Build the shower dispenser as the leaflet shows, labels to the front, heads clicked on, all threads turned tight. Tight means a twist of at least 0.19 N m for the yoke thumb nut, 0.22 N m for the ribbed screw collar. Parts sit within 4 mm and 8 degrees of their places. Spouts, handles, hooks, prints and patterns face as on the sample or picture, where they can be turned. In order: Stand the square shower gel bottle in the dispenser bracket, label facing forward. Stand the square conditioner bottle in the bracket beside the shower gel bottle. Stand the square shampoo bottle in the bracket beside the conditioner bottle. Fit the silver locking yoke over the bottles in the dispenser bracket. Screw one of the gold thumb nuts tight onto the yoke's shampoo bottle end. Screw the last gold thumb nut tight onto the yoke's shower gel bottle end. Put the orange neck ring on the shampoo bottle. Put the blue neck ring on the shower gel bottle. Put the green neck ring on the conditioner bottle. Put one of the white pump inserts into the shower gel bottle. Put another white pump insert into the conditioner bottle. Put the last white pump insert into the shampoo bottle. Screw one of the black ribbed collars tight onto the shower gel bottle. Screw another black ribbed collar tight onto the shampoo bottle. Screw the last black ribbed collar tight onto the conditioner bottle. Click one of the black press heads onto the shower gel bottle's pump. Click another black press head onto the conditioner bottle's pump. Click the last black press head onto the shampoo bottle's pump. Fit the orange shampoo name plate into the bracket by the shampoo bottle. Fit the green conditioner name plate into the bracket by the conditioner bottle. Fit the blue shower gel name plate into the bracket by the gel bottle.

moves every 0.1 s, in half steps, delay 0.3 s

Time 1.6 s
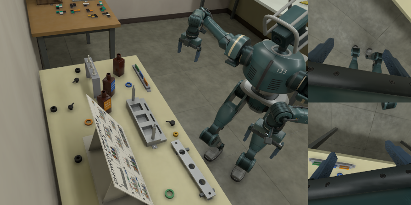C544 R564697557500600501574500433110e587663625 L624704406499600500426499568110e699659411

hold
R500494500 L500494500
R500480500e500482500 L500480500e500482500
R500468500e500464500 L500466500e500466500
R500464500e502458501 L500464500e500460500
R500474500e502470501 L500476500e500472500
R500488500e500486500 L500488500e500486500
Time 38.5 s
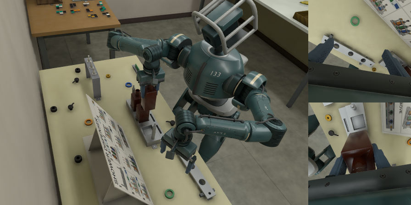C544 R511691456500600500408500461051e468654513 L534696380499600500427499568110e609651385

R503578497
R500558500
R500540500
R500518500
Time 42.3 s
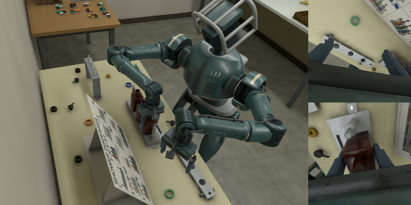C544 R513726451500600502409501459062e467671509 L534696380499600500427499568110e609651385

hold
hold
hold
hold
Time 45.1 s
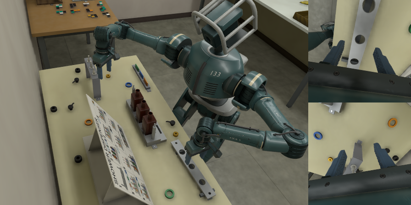C544 R452692499500600500459500409062e468667566 L562728404500600501411500455066e633662382

hold
hold
hold
L498518499
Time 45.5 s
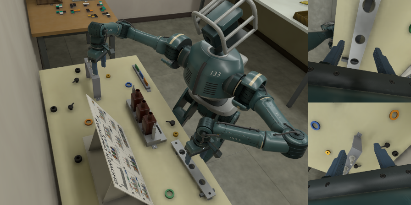C544 R448691502500600500460500408062e469667567 L562728404500600500411500455066e633662382

L498536499
L498550500e495512497
Re500498500 L498556500500502502500
L498546500
L500532500
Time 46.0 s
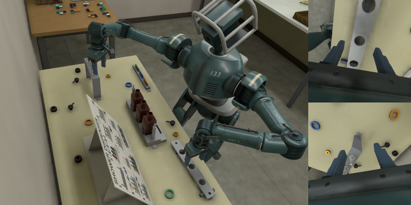C544 R448691502500600500460500408062e469668567 L561733404500600500410500455066e632664382

hold
L500504500
hold
hold
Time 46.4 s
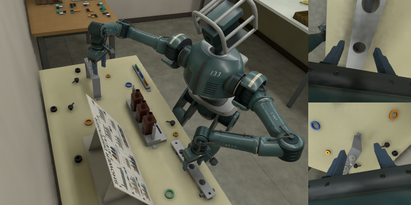C544 R448691502500600500460500408062e469667567 L561742404499600501410499456066e631666381

L502500500500500500460
L502500500500500500460
L500500500500500500460
L500500500500500500460
L500500500500500500460
L500500500500500500490
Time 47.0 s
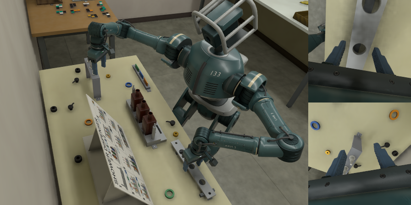C544 R448691502500600500460500408062e469667567 L561742404499600501410499456048e631666381

L500500500500500500490
L500500500500500500490
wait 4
L497480503
L492458508
L477440522
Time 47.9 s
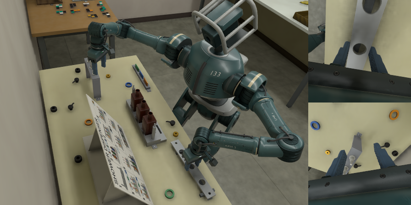C544 R448691502500600500460500408062e469667567 L561742404499600501410499456043e631666381

L462430539
L449430552
L441436561
L438440565500502500500
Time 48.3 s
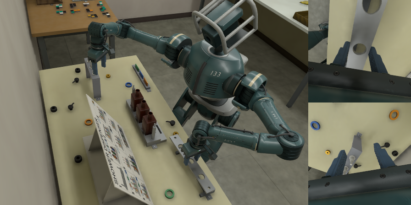C544 R448691502500600500460500408062e469667567 L557730409499600500410499456043e626661382

L437442568
L439444567500504502500e419462529
L440448571e420462535
L441454577500502500500e419468539
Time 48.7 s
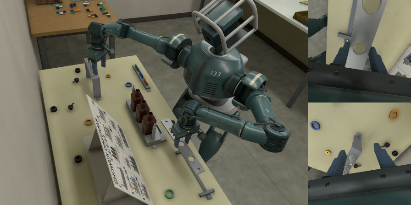C544 R448691502500600500460500408062e469667567 L544717422499600500410500457043e609654385

L444460580500502500500e419472546
L442464581500504500500e422474551
L438464578
L435464577500502502500
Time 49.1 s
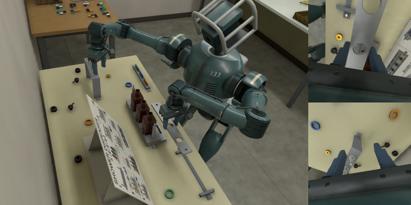C544 R448691502500600500460500408062e469667567 L531707439500600500409500459043e591647393

L433464575500502502500
L432468573
L434480571500502500500
L443506560
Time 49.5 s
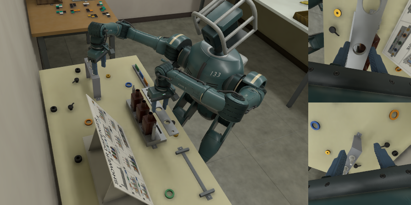C544 R448691502500600500460500408062e469668567 L515699458500600500408500460043e575643407

L458532544
L475542525e477516522
L490536509500500502500e493510504
L498522500
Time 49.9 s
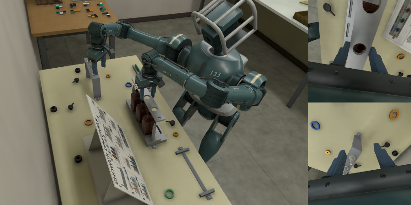C544 R448691502500600500460500408062e469668567 L505700469500600500408500461043e563645420

hold
hold
hold
hold
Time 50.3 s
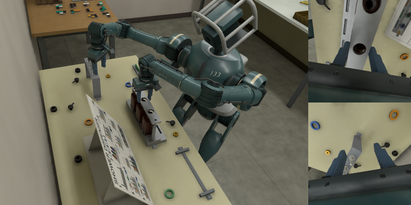C544 R448691502500600500460500408062e469667567 L504706470499600500408499461043e562646421

L500502498
L500506498
L501508498
L502508500
L500510500
L500510500
L500510500
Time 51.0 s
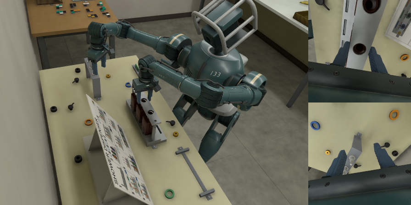C544 R448691502500600500460500408062e469667567 L504707470499600500408499461043e562647421

L500510500
L500510500
L500510502
L500510500
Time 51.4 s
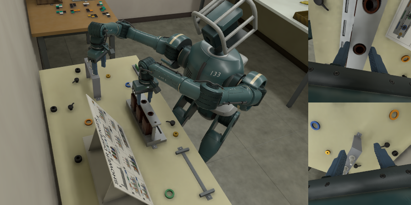C544 R448691502500600500460500408062e469667567 L504710470499600500408499461043e561648420

L500510500
L500508500
L500510500
L500510500
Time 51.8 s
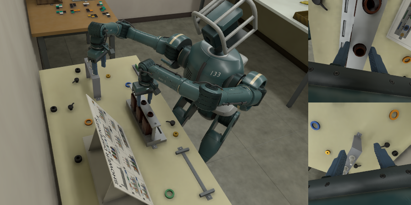C544 R448691502500600500460500408062e469667567 L504712470499600501408499461043e561649420

L500510500
L500508500
L500506500
hold
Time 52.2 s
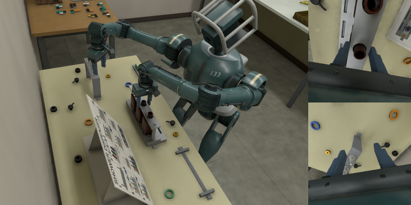C544 R448691502500600500460500408062e469667567 L504714470499600500408499461043e560651420

hold
L500498500
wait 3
L500500500500500500512
hold
hold
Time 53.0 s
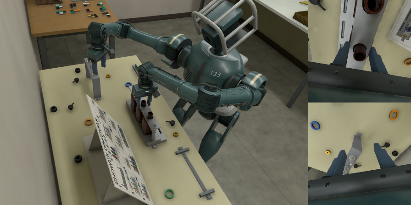C544 R448691502500600500460500408062e469667567 L504715470499600501408499461043e560651420

hold
L500494500
L500478500
L503456497
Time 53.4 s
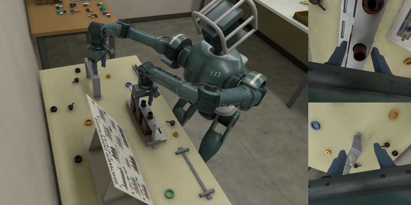C544 R448691502500600500460500408062e469667567 L504715470499600501408499461055e560651420

L513434495500502500500
L532434488500504500500
L562468476500510500500
L582506464500512500500e552490439
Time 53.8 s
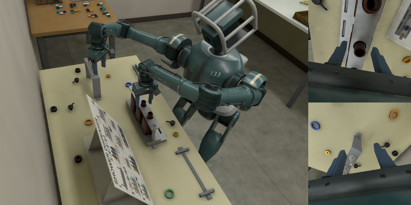C544 R448691502500600500460500408062e469667567 L504709469499600501408499461055e562647419

L588534463500514498500e556502436
L588550463500514498500
L584556466500514498500
R500500500 L580560467500514500500
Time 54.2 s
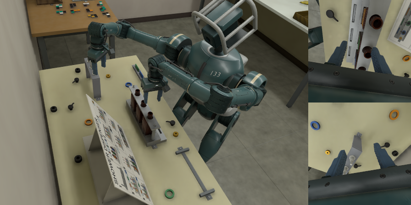C544 R448691502500600500460500408062e469667567 L518704464499600501405499468055e573644408

L576566468500516500500
L567566472501514498500
L552564478501510498500
L537560484500508500500
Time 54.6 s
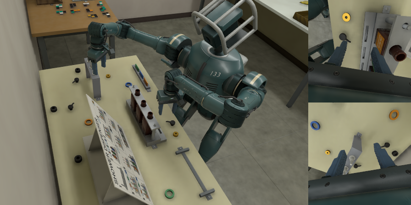C544 R448691502500600500460500408062e469667567 L538718456498600501402499480055e584650396

L523548492
L509532496
hold
L500504500
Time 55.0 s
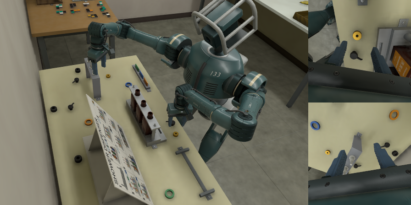C544 R448691502500600500460500408062e469667567 L547730452499600501401499486055e589657391

Le499490502
hold
hold
L500516500500500498490
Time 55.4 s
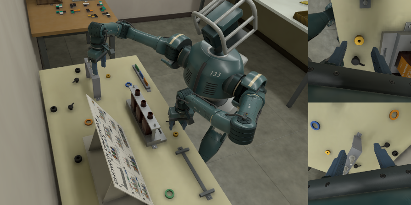C544 R448691502500600500460500408062e469667567 L547732452499600501401499486055e589657391

L500532502
L502544501
L502548500
L500540500
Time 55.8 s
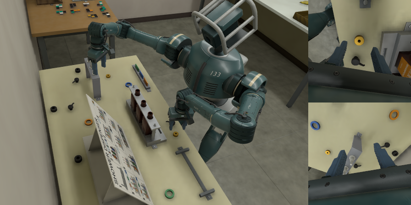C544 R448691502500600500460500408062e469667567 L547735452500600501401500486050e587659392

L500528500
L500514500
hold
hold
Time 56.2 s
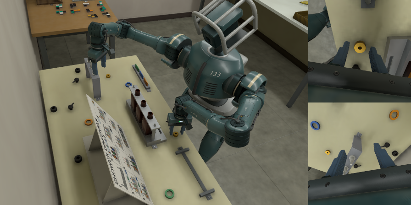C544 R448691502500600500460500408062e469667567 L548744452500600501401500486045e586664392

L500500500500500500460
L500500500500500500460
L500500500500500500460
hold
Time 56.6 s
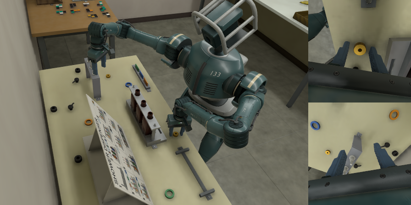C544 R448691502500600500460500408062e469667567 L548745452500600501401500486041e586664392

hold
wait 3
L495480497
L488458495500498500500
L474436488500490500500
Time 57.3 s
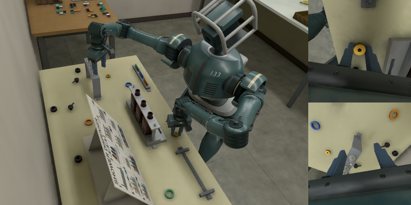C544 R448691502500600500460500408062e469667567 L548745452500600501401500486027e586665392

L463422483500484500500
L453414479500478500500
L448410476500474500500e503452512
L448410474500474500500e500452515
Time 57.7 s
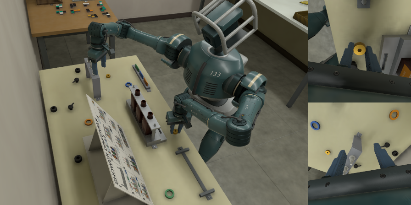C544 R448691502500600500460500408062e469667567 L544734450500600501402500481027e587658392

L446412475500476500500
L444414473500474500500
L439424472500474500500
L444460473499480502500
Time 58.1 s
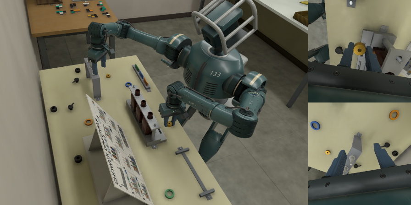C544 R448691502500600500460500408062e469667567 L531713444500600501408500462027e587649394

L453500477499486502500
L471524485500492500500
L488530495500496500500
L498522499
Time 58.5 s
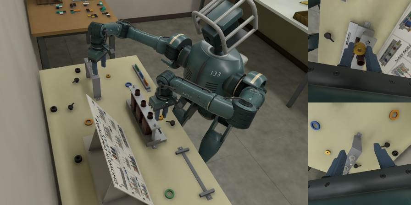C544 R448691502500600500460500408062e469667567 L519704439499600501415500447027e583646398

hold
hold
hold
L500502500
